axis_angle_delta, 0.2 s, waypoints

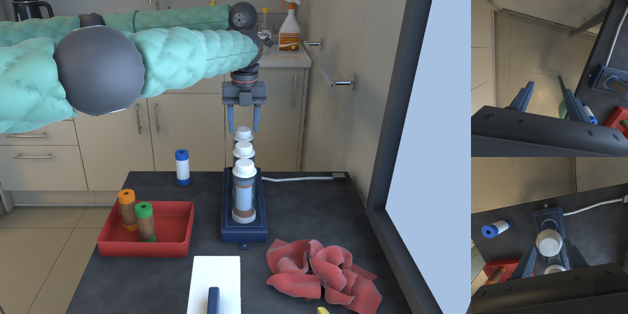R 856 283 973, 0 0 -100, 100 -4 0, 54. L 879 543 1001, 0 0 -100, -10 -100 0, 60. Camera 743 -679 1416, 8 87 -48, 100 -9 0

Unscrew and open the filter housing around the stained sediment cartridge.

right position: 0.0 0.0 -0.9; rotation: 0.80 -0.55 0.24 0.1
left position: 0.0 0.0 0.0
